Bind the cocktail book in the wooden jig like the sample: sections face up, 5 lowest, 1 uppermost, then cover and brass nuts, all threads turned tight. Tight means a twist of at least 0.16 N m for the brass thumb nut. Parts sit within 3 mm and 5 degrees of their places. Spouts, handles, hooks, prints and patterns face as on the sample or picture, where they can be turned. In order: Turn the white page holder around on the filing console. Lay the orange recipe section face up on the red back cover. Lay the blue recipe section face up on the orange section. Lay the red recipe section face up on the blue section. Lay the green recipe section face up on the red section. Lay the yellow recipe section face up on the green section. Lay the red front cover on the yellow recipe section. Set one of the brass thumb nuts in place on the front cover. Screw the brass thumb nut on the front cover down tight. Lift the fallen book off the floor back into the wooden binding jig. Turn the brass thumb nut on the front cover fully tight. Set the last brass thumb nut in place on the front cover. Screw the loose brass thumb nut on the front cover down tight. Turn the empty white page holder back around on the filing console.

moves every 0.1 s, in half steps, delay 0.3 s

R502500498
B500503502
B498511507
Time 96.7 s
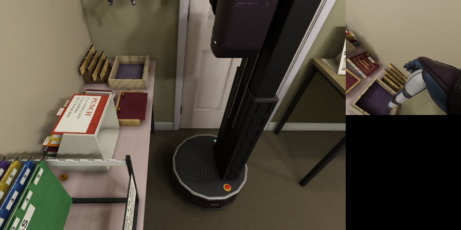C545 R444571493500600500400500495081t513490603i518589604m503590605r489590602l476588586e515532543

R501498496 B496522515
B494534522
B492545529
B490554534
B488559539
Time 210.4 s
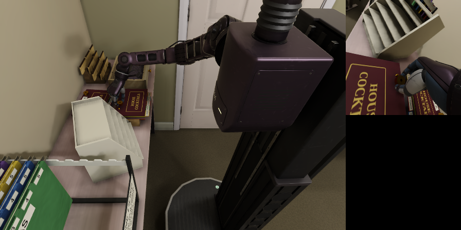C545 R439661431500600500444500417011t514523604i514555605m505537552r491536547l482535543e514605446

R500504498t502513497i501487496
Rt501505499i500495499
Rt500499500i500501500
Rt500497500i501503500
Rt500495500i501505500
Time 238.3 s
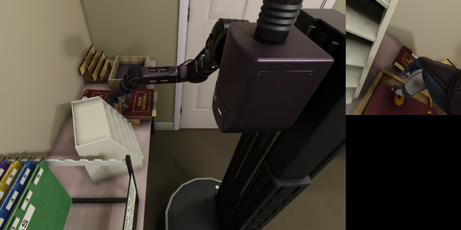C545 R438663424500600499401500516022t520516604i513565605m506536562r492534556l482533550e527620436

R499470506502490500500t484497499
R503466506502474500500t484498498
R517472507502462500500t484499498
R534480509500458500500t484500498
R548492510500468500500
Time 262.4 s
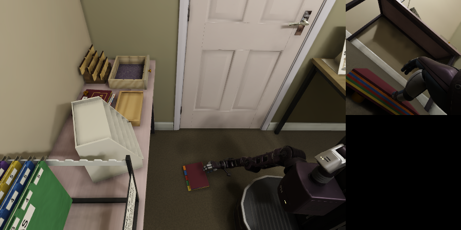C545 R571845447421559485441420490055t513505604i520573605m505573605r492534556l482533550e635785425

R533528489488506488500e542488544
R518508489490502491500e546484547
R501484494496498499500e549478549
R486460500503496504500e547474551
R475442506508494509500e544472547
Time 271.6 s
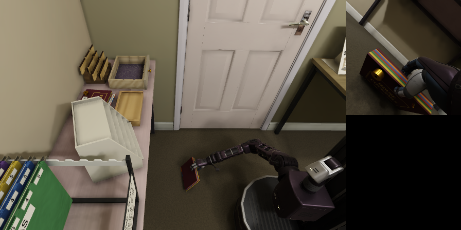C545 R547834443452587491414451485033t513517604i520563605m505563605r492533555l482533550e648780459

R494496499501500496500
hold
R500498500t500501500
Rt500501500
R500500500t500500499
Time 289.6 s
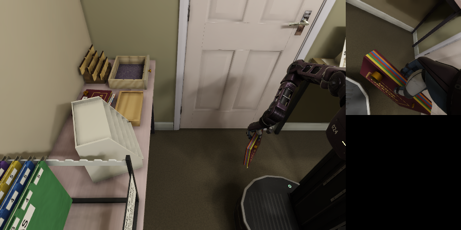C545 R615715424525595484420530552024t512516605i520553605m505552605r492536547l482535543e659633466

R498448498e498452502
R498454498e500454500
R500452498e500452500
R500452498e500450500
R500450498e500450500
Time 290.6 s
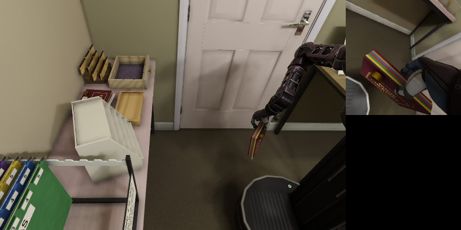C545 R615692424525595484420530552023t512516605i520553605m505552605r492536547l482535543e659611467

R500458498e500458500
R500456498e500456500
R500454498e498454500
R500452498e498452500
R500454498e500454500
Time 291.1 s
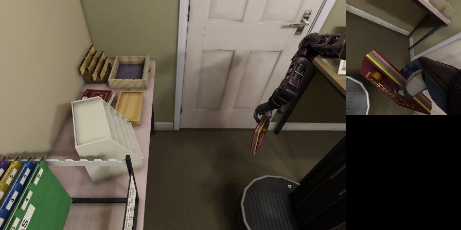C545 R615682424525595484420530552023t512516605i520553605m505552605r492536547l482535543e659600467

R500452498e500454500
R500456498e500456500
R500456498e498454500
R500456498e500454500
R500450498e500450502
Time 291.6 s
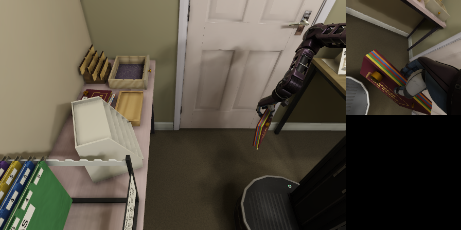C545 R615671424525595484420530552024t512516605i520553605m505552605r492536547l482535543e659590467

R500450498e500450502
R500452498e498452502
R500458498e500456500
R500454498e500454500
R500450498e500450500
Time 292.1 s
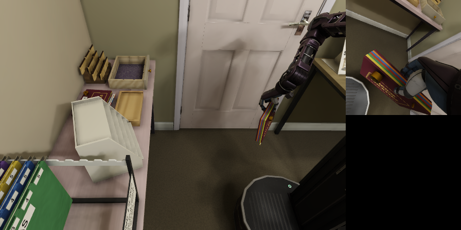C545 R615660424525595484420530552023t512516605i520553605m505552605r492536547l482535543e659579467

R500448498e500448502
R500454498e500452500
R498452498e500450500
R500450498e498448500
R500446498e498446502
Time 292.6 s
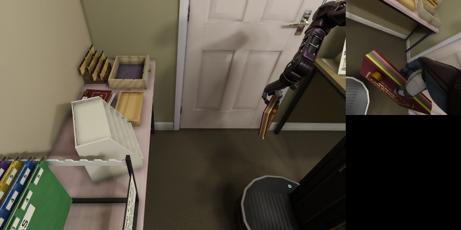C545 R615650424525595484420530552023t512516605i520553605m505552605r492536547l482535543e659568467

R500450498e500450502
R500452498e500452502
R500454498e500454500
R500454498e500452500
R500452498e500450500
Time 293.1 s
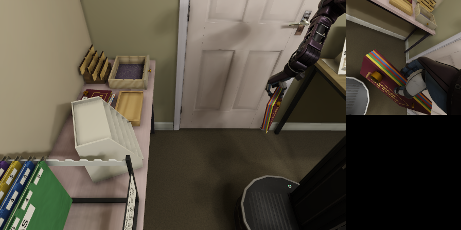C545 R615638424525596484420530552023t512516605i520553605m505552605r492536547l482535543e659557467

R500456498e500452500
R500462498e500458498
R500470498e500466498
R500478498e500476500
R500486498e500484502
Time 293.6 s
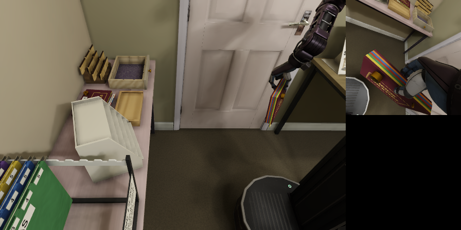C545 R615628424525595484420530552023t512516605i520553605m505552605r492536547l482535543e659546467

hold
hold
hold
hold
Ri496474486
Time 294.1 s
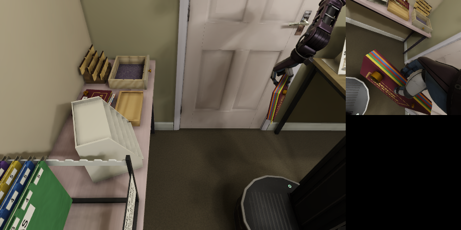C545 R615624424525595484420530552023t512516605i520553605m505552605r492536547l482535543e659541466

hold
B506495505
R500496498 B517485515
B530474526
B538467534
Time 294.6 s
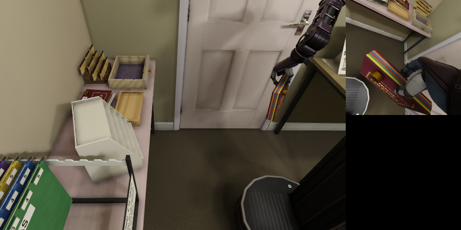C545 R615624424525595484420530552024t512516605i519553605m505552605r492536547l482535543e659541466

B543464537
B542465536
B534471530
B523480521
B510491509
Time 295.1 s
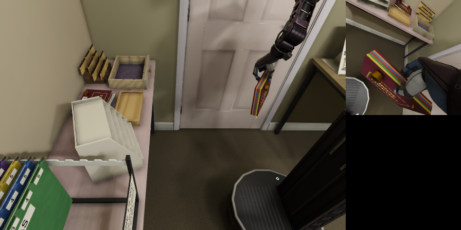C545 R595624433526595486416530545024t513516605i519553605m505552605r492536547l482535543e635541478

hold
hold
B500500501
B502499502
Rt506546477 B503498502
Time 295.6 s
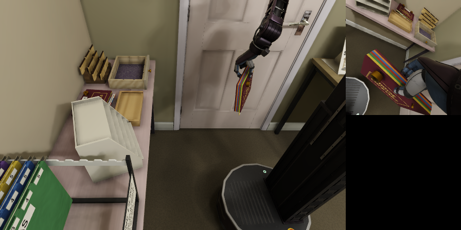C545 R580624437527595488413530539024t513516605i519553605m505552605r492536547l482535543e617542485

B503497502
B503496503
B504496504
B504497504
B505496504
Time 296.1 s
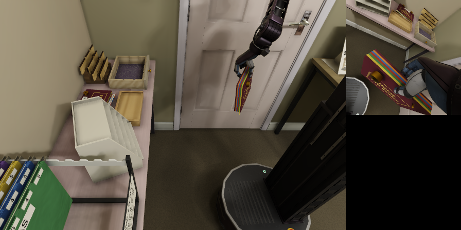C545 R579624437527595488413530539024t512516605i519553605m505552605r492536547l482535543e616541486

B505496504
B506495505
B506495505
B506494505
B506494506
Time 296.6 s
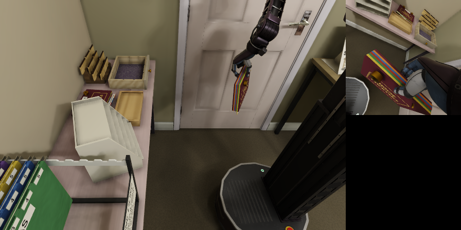C545 R576623438527596489412530538024t512516605i519553605m505552605r492536547l482535543e612541487

B506494506
B507494506
B507494506
B508493507
B508493507
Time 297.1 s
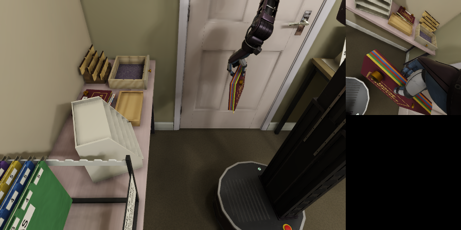C545 R572624439528595489412530536024t512516605i519553605m505552605r492536547l482535543e607541489

B509493508
B508493508
B508492508
Rt505546477 B508492507
B509492507
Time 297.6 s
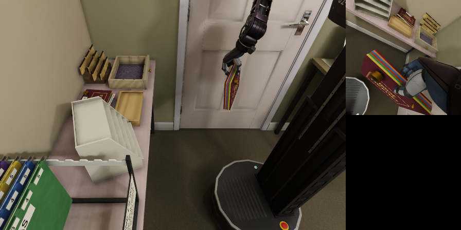C545 R566624441528595490411530534024t512516605i519553605m505552605r492536547l482535543e600541491

Rm499477486 B509492508
B509492508
Rt507546478 B509493508
B509493508
B508492508
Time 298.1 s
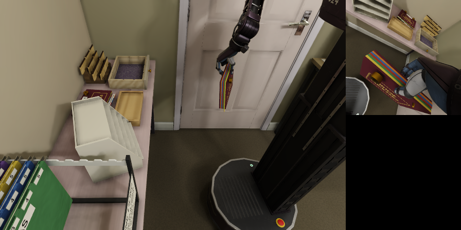C545 R560623442528595491410530531023t511516605i519552605m505552605r492536547l482535543e592541493

Rt507546477 B508492507
B508492507
B509493507
B508493508
B508493507
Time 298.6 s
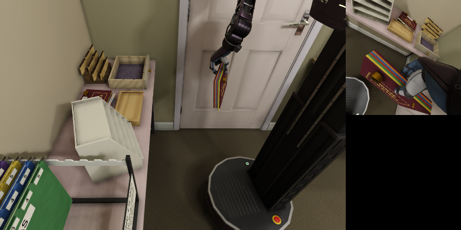C545 R553623443528595492409530529023t511516605i519552605m505552605r492536547l482535543e584541495

B508493507
B508493507
B507494507
B506494506
B506494505
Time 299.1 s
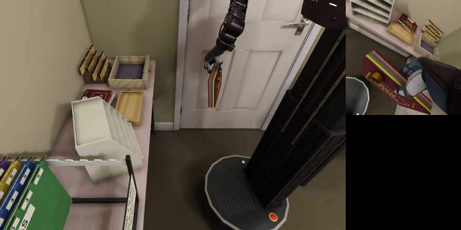C545 R547623444529595492408530526023t511516605i519552605m505552605r492536547l482535543e576541497

B506494505
B506495505
B506496505
B505496505
B505496504
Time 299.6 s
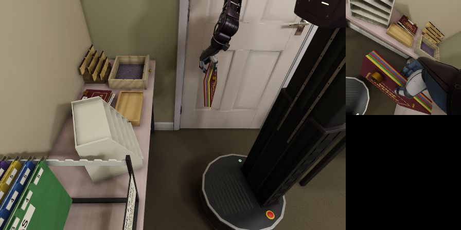C545 R542623445529595493408530524023t511516605i519552605m505552605r492536547l482535543e570541498

Rt508546478 B504496504
Rt508546478 B504496503
Rt508546477 B503497503
Rt506546477 B503498502
B502498502
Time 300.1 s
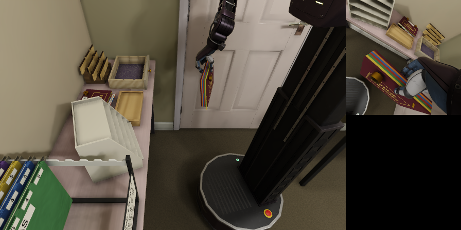C545 R538623445529595493407530523023t511516605i519552605m505552605r492536547l482535543e565541499

hold
B501499501
hold
B502498502
B509492508
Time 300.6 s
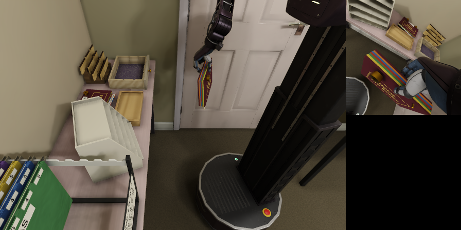C545 R536623445529595494407530522024t512516605i519553605m505552605r492536547l482535543e563541499

B520482518
B533472529
B540466535
B543464537
B540466535
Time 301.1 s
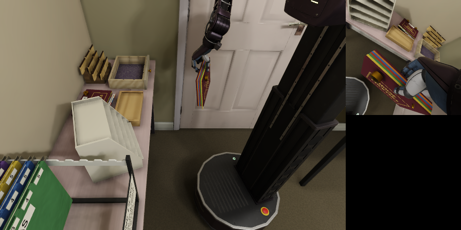C545 R532623445529596494406529520024t512516605i519552605m505552605r492536547l482535543e556541500

B532473528
B519483517
hold
B500500501
B500501500
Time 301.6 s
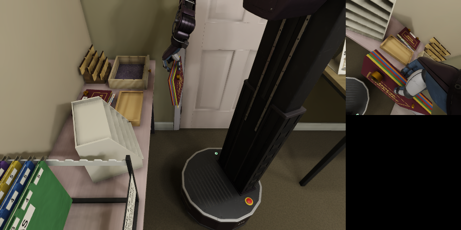C545 R500624446530595498405530509024t512516605i519553605m505552605r492536547l482535543e520541503

hold
B502498502
B503497503
R498498498 B504497503
B504497503
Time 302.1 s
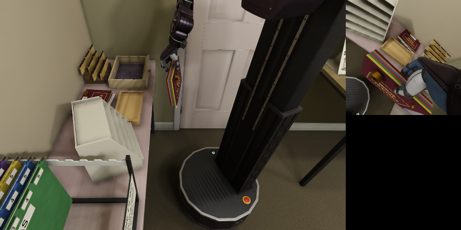C545 R500623445529596498405529508024t512516605i519552605m505552605r492536547l482535543e517541503

B504496503
Rt506546477 B504496504
B504496504
B505496505
B506495505
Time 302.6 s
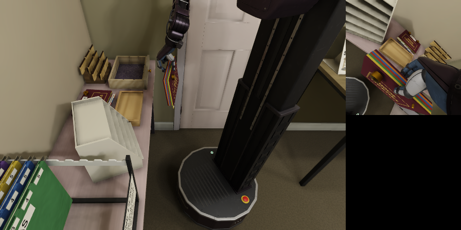C545 R496623445530596499405530506024t512516605i519553605m505552605r492536547l482535543e513541503

B506494505
B506494505
B507494506
B507494507
B507494507
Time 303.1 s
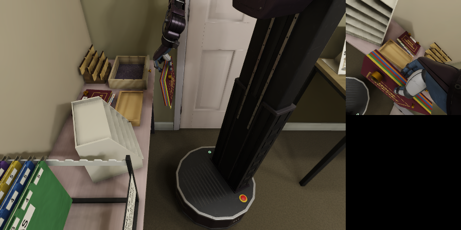C545 R492623445530595499405530505024t512516605i519552605m505552605r492536547l482535543e509541503

Ri496474487 B507493507
B508493506
Rt506546477i496475487 B508493507
B509493507
B509492508
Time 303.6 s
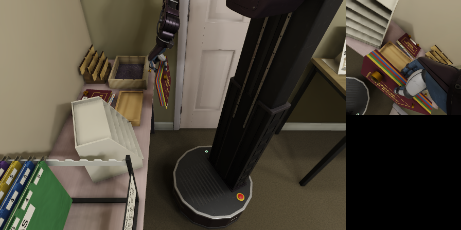C545 R487623444530595500405530503024t512516605i520552605m505552605r492536547l482535543e502541503

B509492508
B508492508
B508492508
B508492507
B509493507
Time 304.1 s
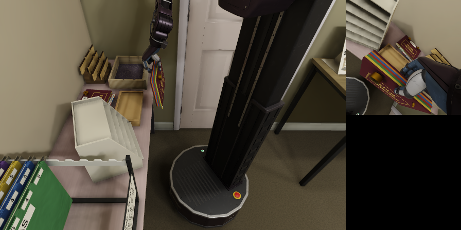C545 R480623443530595500405530500023t511516605i520552605m505552605r492536547l482535543e494541502

B509493508
Rt507546477 B509493508
B509492508
B509492507
B508492507
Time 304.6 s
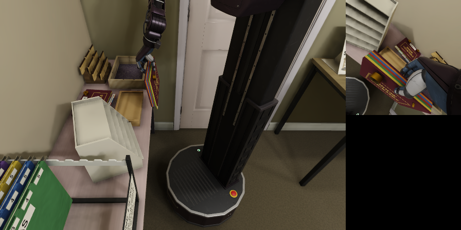C545 R474623442530595501405530498023t511516605i520552605m505552605r492536547l482535543e486541501

Rt508546477 B508493507
B508493507
B508493507
B507493507
B507494507
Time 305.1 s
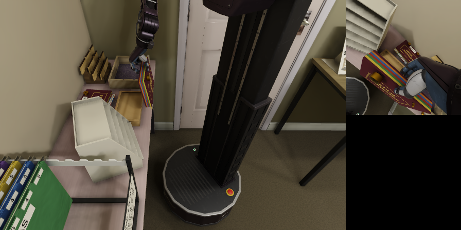C545 R467624441530595502405530495023t511516605i520552605m505552605r492536547l482535543e478541501

B506494506
B506495505
B506495505
B506495505
B505495505
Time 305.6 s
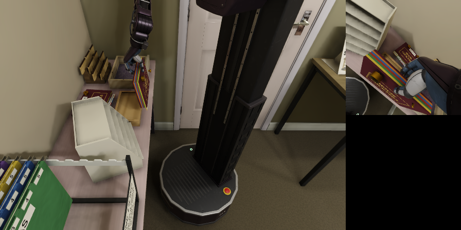C545 R462624440530595503405530493024t512516605i520552605m505552605r492536547l482535543e471541500

B505495505
B505496504
B504497503
B503497503
B503497503
